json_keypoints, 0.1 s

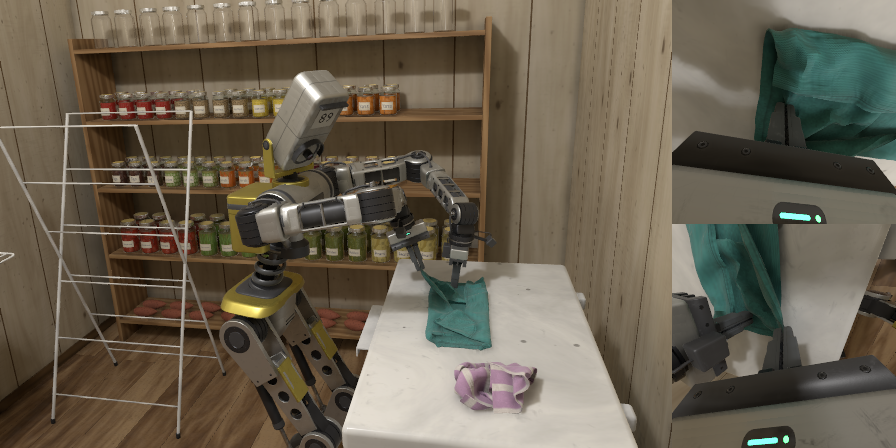R 374 113 919, 34 5 -94, -86 -39 -33, 2. L 470 136 867, -11 -1 -99, 14 -99 0, 2. Base. Camera 724 -1401 1535, -35 89 -30, 93 36 -4
{"right": {"points": [333.3, 106.3, 1032.2, 383.0, 117.1, 922.9, 364.2, 108.7, 915.7]}, "left": {"points": [483.5, 137.6, 986.0, 471.5, 125.3, 866.7, 468.5, 146.9, 866.8]}, "base": [0.0, 0.0, 0.000]}

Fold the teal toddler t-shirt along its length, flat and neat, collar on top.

{"right": {"points": [333.1, 106.5, 1032.4, 382.8, 117.3, 923.2, 364.0, 108.9, 916.0]}, "left": {"points": [483.7, 135.6, 986.0, 471.8, 121.9, 866.8, 468.6, 145.9, 866.8]}, "base": [0.0, 0.1, 0.000]}
